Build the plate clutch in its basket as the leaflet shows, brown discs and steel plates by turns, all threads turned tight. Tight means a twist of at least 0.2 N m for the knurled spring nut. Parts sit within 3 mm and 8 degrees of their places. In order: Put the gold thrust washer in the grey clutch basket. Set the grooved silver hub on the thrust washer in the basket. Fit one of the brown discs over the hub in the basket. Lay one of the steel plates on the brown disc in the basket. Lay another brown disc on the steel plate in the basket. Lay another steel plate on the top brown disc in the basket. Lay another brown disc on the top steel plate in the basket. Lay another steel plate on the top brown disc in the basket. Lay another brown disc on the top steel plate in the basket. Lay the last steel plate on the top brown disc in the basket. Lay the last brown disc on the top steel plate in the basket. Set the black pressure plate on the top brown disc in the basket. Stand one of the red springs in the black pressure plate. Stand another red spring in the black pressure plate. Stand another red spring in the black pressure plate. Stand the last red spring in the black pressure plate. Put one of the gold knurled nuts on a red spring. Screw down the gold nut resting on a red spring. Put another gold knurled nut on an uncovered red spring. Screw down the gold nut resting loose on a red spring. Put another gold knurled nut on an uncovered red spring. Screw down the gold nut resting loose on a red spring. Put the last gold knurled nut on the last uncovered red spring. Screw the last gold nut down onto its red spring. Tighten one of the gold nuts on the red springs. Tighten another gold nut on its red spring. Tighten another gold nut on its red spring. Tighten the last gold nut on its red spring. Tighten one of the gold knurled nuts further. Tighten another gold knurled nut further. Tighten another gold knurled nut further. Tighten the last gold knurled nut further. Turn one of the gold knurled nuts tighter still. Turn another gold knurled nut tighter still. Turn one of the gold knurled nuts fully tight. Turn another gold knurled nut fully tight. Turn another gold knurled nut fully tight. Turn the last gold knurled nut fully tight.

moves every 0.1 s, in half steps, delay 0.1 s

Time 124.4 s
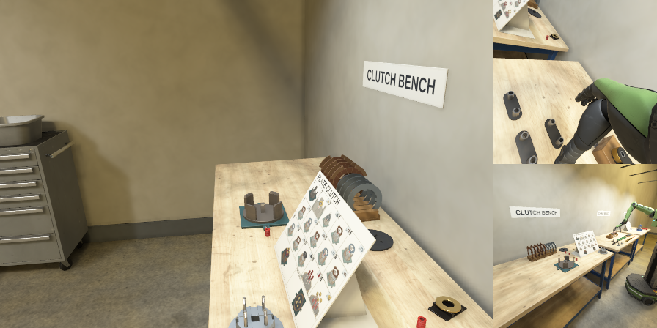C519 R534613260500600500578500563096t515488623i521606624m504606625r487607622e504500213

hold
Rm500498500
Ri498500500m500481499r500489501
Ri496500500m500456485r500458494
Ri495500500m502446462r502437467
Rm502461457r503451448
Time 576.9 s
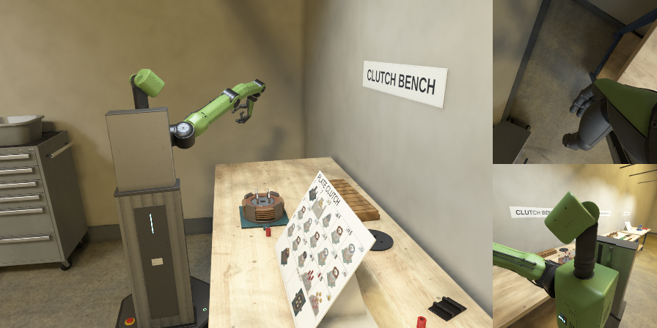C519 R479602774408538505538592497040t515519625i523574626m506574625r490540566e475567708

B440500500
B435500500
B432500500
B433500500
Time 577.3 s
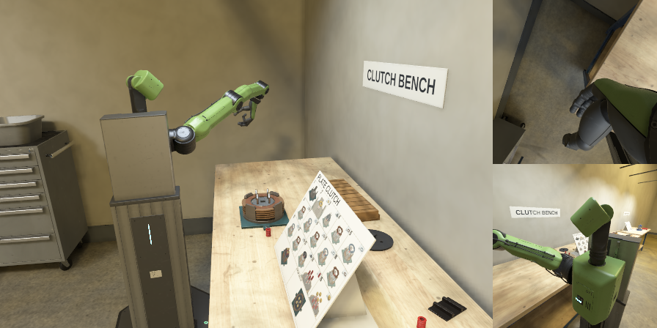C519 R483602750408538505538592497040t515519625i523574626m506574625r490540566e480567684

B436500500
B441500500
B449500500
B458500500
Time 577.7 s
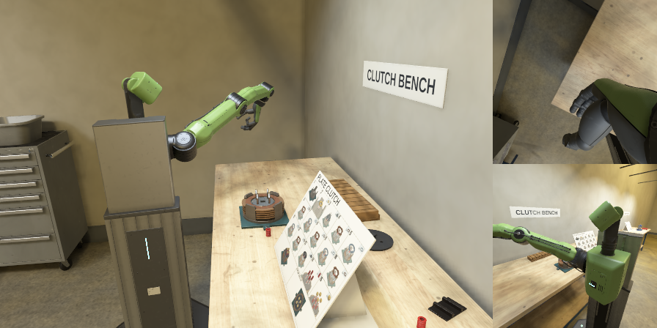C519 R488601723408538505538592498040t515519625i523574626m506574625r490540566e484567658

B469500500
B481500500
B493500499
B499500492
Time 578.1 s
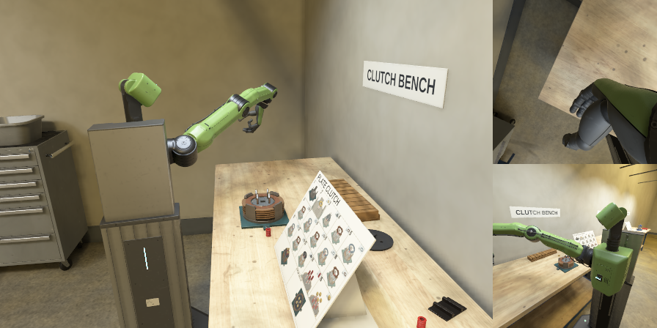C519 R491601709408538505538593498040t515519625i523574626m506574625r490540566e487567644

B501500480
R501500498 B501500467
R505498494 B500500455
B500500444
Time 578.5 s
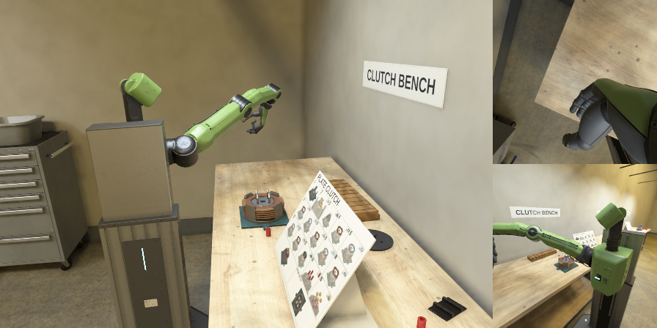C519 R498602705408538510538592495040t515519625i523574626m506574625r490540566e491567639

R501500498 B500500435
R501498498 B500500428
B500500424
B500500421
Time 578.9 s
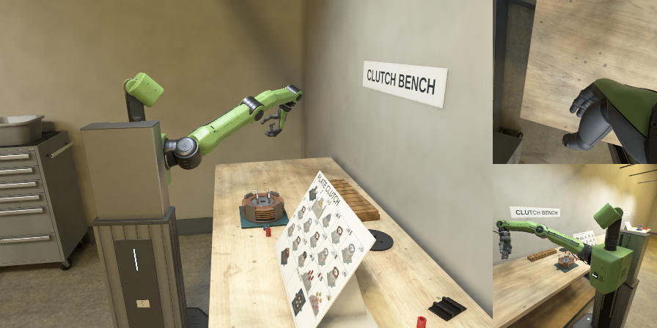C519 R523602683411538526536592489040t515519625i523574626m506574625r490540566e504567621

B500500420
B500500421
B500500425
B500500431
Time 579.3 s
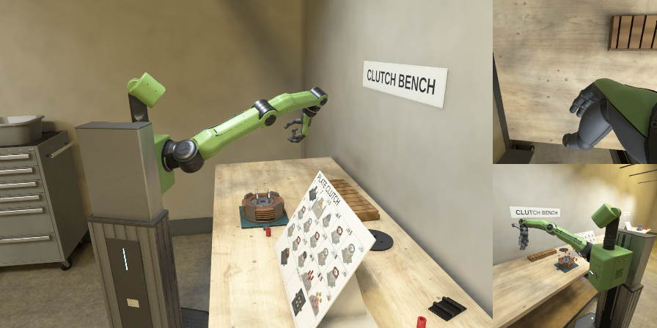C519 R548601651420538546533593481040t515519625i523574626m506574625r490540566e515567594

B500500438
B500500448
B500500459
R498500504 B500500471
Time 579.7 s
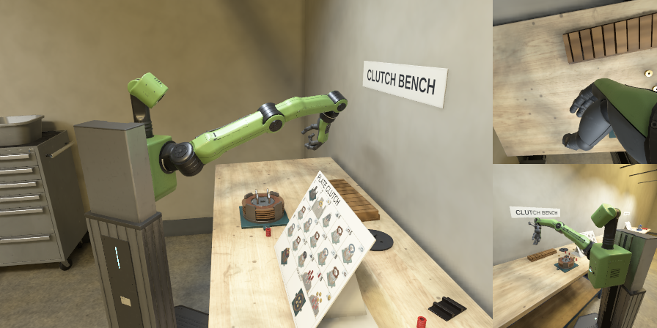C519 R562601621430538560529593475040t515519625i523574626m506574625r490540566e519567572

B500500483
R498500506
hold
hold
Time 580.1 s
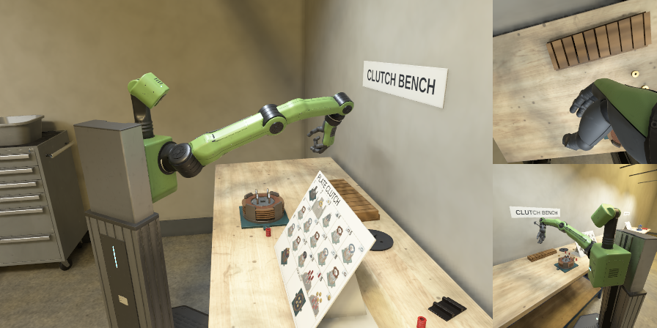C519 R565601612433538564527593474040t515519625i523574626m506574625r490540566e520567565

hold
hold
R512498496504514502500
R526494492508530502500
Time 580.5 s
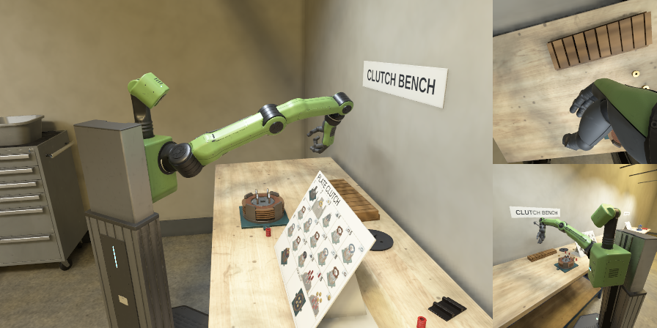C519 R565601612433538564527592473040t515519625i523574626m506574625r490540566e520567565

R540492486514546506500
R550492484518556510500
R552494484520560514500
R552494488522560516500
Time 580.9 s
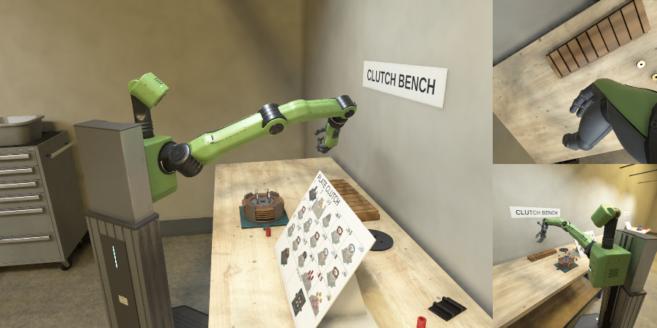C519 R573600611454529584516596476040t515519625i523574626m506574625r490540566e520565555

R550496490524558520500
R548498492526556522500
R546502494528556524500
R544504498530554526500
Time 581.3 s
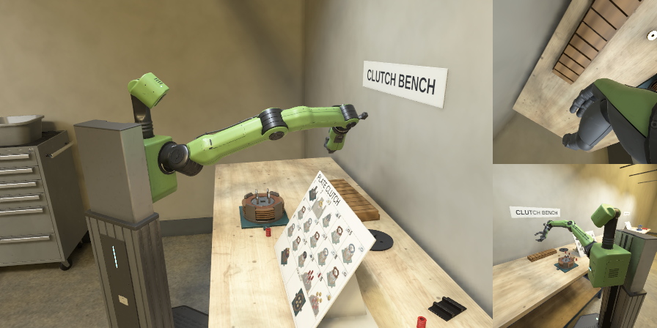C519 R585598609491509599494599491040t515519625i523574626m506574625r490540566e519566541

R542504500530552528500
R540504502532550530500
R536506502534548530500
R534508502536548530500
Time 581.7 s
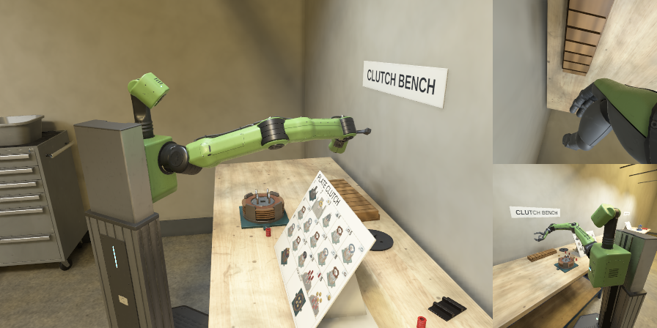C519 R595598609529489595476595518040t515519625i523574626m506574625r490540566e519572530

R534506500536546532500
R532506500538544532500
R528506498538544530500e500544474
R526506496540544530500
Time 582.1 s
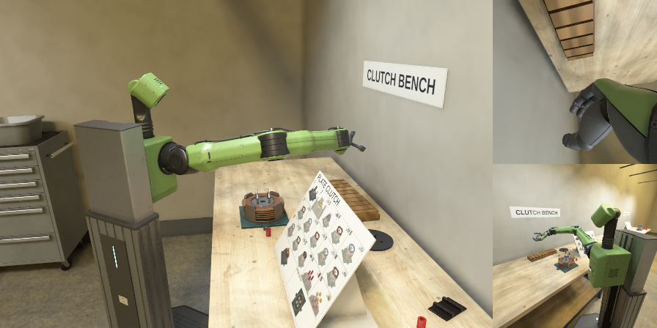C519 R604599608562476575467579552040t515519625i523574626m506574625r490540566e519581523

R524504492540544530500
R522510488540542532500
R522506484542542530500
R520506480542542528500
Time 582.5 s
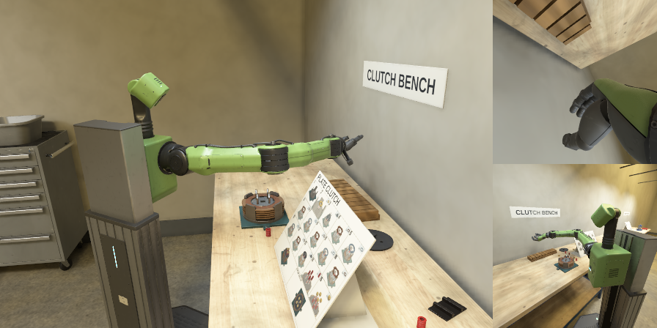C519 R610601605587476544474552581040t515519625i523574626m506574625r490540566e518590519

R518508474544542528500
R516506470544542528500
R514508466544542526500
R512510462544542524500
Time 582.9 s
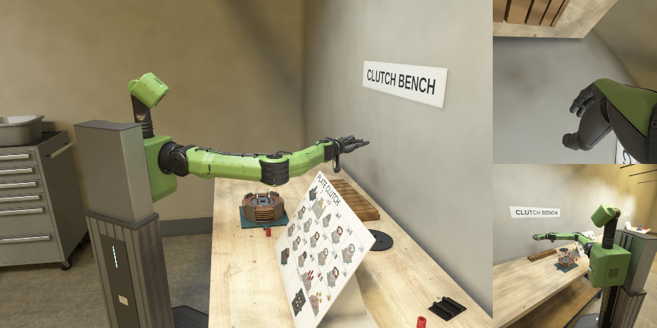C519 R614602598599487509494520598040t515519625i523574626m506574625r490540566e518599517

R510512458544542524500
R506512454544542524500
R504512448544544522500
R502512446546544520500
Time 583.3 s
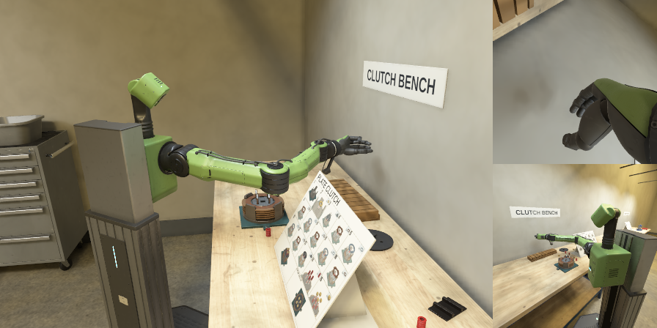C519 R616606588597507477523489597040t515519625i523574626m506574625r490540566e518606518

R502514444546546518500
R500516442546546518500
R496516440544546516500
R494514436544548514500
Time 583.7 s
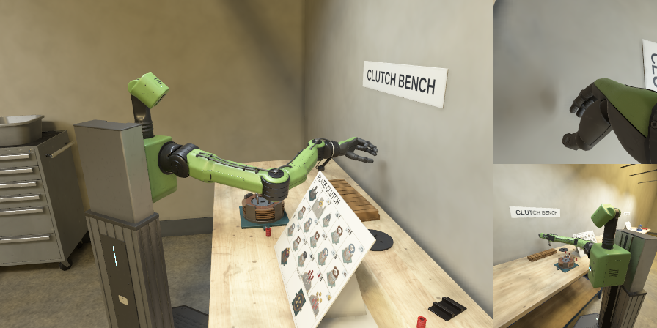C519 R616610576583532454555465576040t515519625i523574626m506574625r490540566e519613521

R492514434544548512500
R490518436544548512500
R490518436542550510500
R488518436542550510500
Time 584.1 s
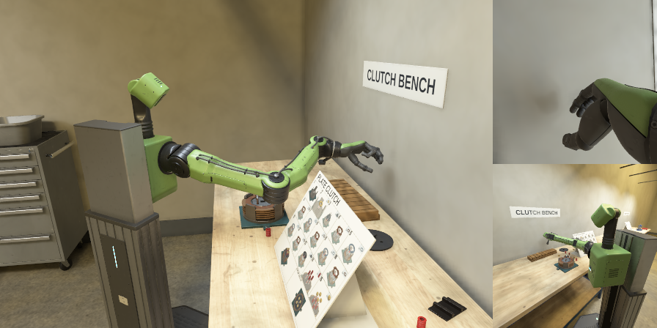C519 R614615562561556444579452539040t515519625i523574626m506574625r490540566e519616524

R486518436542550506500
R486518438542552506500
R484520436540552504500
R484518438540554504500
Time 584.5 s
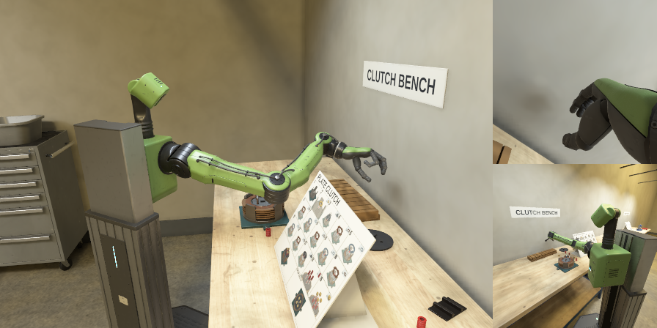C519 R611620549537576447587452492040t515519625i523574626m506574625r490540566e520617528

R484520438538554502500
R484520440538554502500
R484522438536554502500
R484522438534556502500
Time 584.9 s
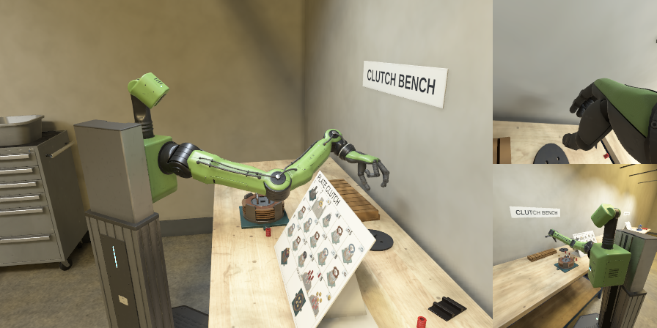C519 R607624537517590461576463447040t515519625i523574626m506574625r490540566e521616531

R482526438534556500500
R482530438532558500500
R480536436532558500500
R480542438530558500500
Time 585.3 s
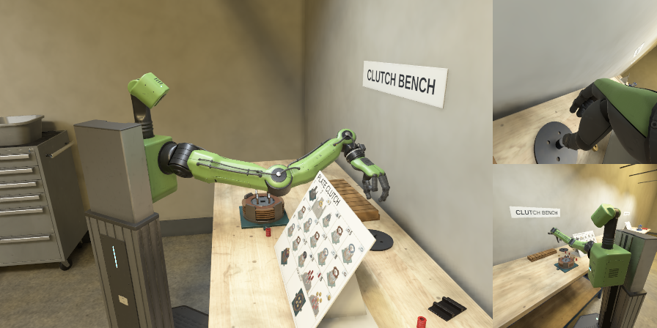C519 R603630525504598481547481414040t515519625i523574626m506574625r490540566e523613534

R482552446524552500500
R486560456518542500500
R494564474510526500500
R498560490502512502500
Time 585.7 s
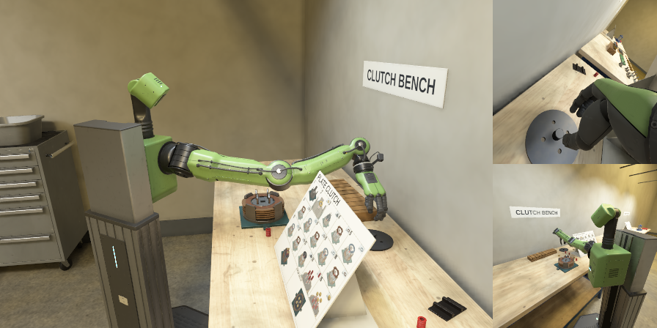C519 R599641515500600499511499401040t515519625i523574626m506574625r490540566e524610536

R500552500498504502500
R500542502498502502500
R498526502500502500500
hold
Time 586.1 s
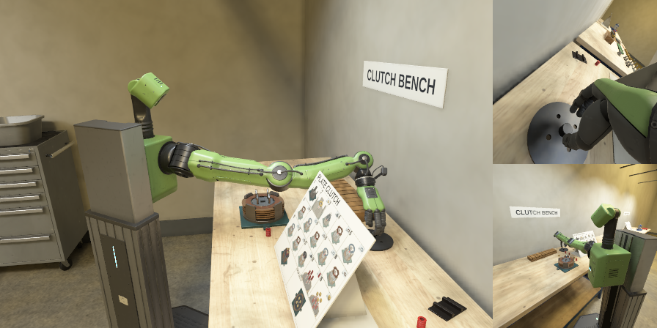C519 R599652513499600500505500400040t515519625i523574626m506574625r490540566e524612538

hold
R500498500
R500496502
R500486514500496500500
R502472530500494500500
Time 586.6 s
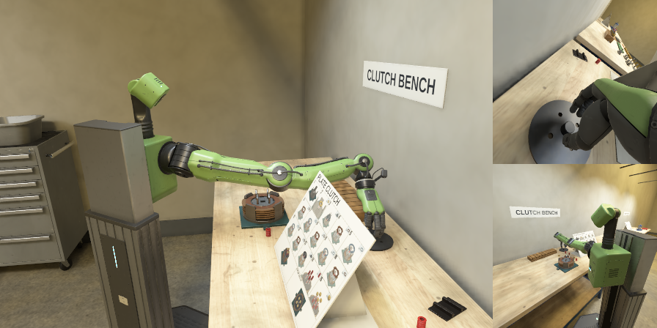C519 R599653514499600500505500400040t515519625i523574626m506574625r490540566e524612538

R504460544500490498500
R504454550500488496500
R502462544502488498500
R502472532502490498500
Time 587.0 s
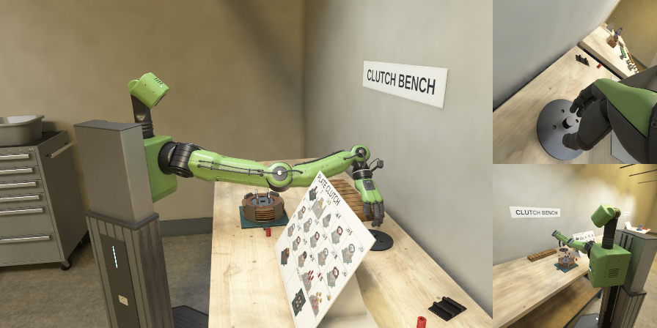C519 R600646521501600500511500401040t515519625i523574626m506574625r490540566e524612539

R500486516
hold
R500500500
hold
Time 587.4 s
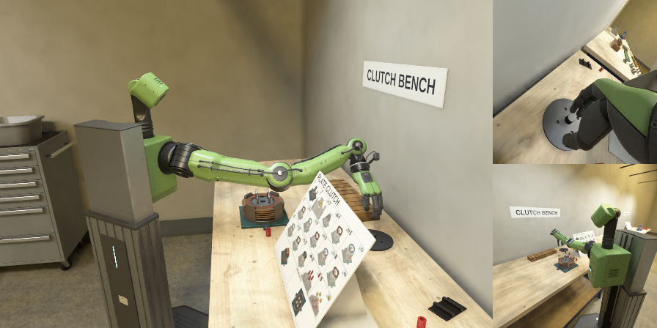C519 R600642526502600501515500401040t515519625i523574626m506574625r490540566e524613540

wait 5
B500500495
B500500484
B500500475
R500500494 B500500476
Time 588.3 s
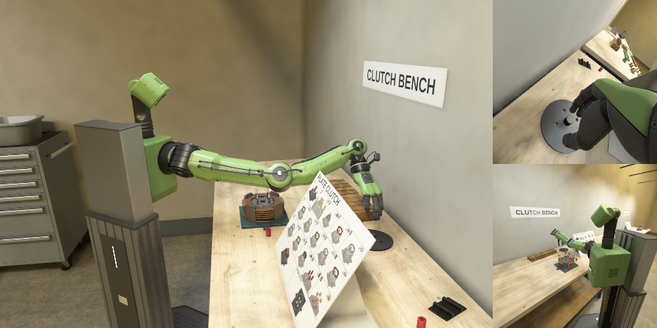C519 R600642523502600501514500401040t515519625i523574626m506574625r490540566e524613538

R500500498
hold
hold
hold
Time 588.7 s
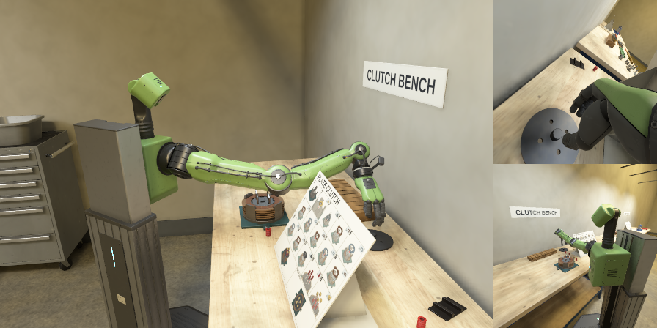C519 R598642513502600501509501400040t515519625i523574626m506574625r490540566e523612532

hold
R502524500
R504546500500502502500
R504554500
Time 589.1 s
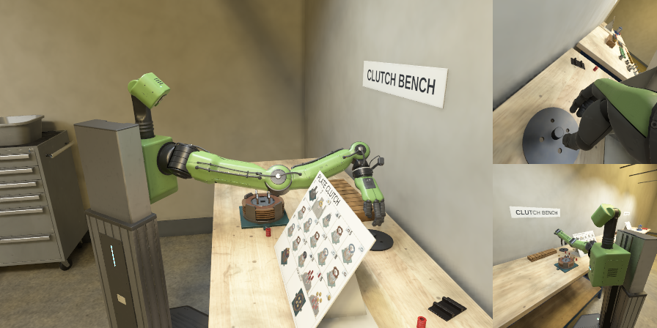C519 R598644513501600501509501400040t515519625i523574626m506574625r490540566e523613532

R504544500498502500500
R502526500
hold
hold
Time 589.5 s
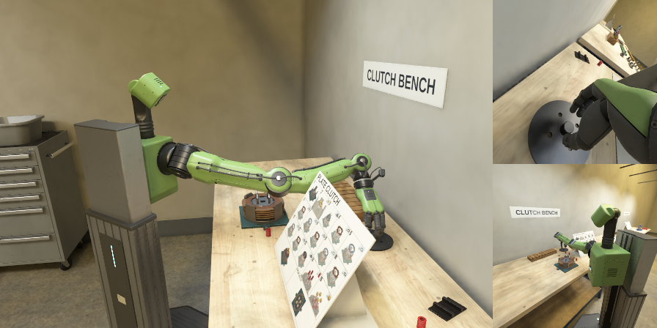C519 R599653513501600500508500400040t515519625i523574626m506574625r490540566e523615534

hold
hold
R498510502500502500500
R498522502
R498526502500502502500
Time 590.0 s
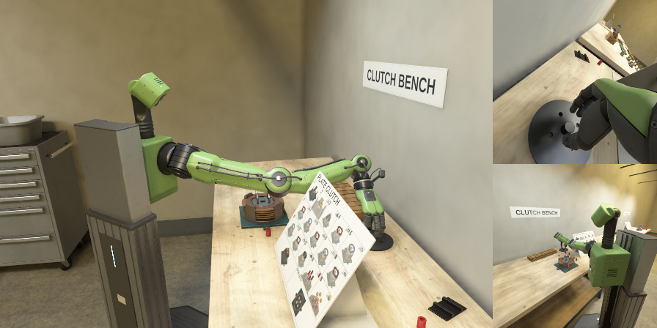C519 R599655514501600500507500400040t515519625i523574626m506574625r490540566e523615535

R498522502
R498514502500502500500
hold
hold
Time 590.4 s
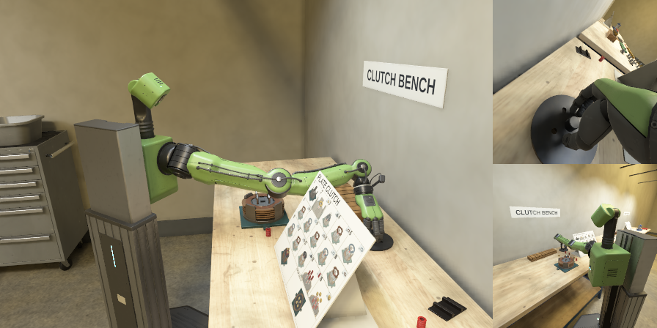C519 R599659514500600500506500400040t515519625i523574626m506574625r490540566e522617536

Rt500505500i500494500m500496500
Rt500506500i500493500m500495500
Rt500506500i500493500m500495500
Rt500505500i500493500m500495500
Rt500505500i500493500m500495500
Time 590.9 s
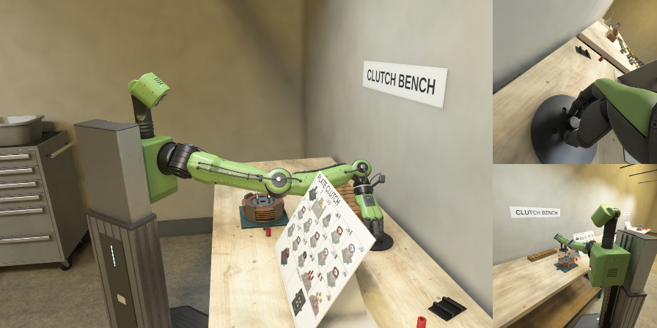C519 R599659514500600500506500400029t515525625i523567626m506570625r490540566e522617536

Rt500505500i500493499m500495500
Rt500505500i500493499m500495500
Rt500500499i500498500m500495500
Rm500495500
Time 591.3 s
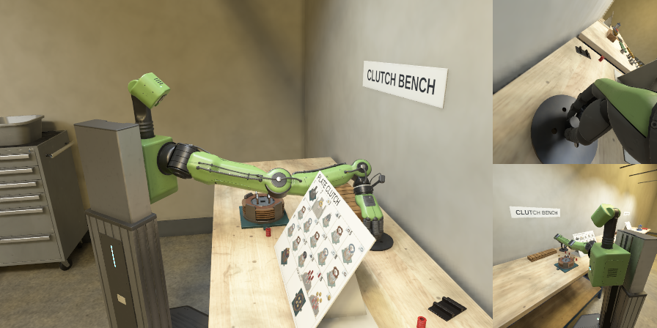C519 R599659514500600500506500400018t515529625i524561626m506563625r490540566e522617536

Ri500499499m500495500
Rt500505499i500496498m500499499
Rt501511498i499494498m500498498r500500498
Rt501512498i499494499m500498498r500500497
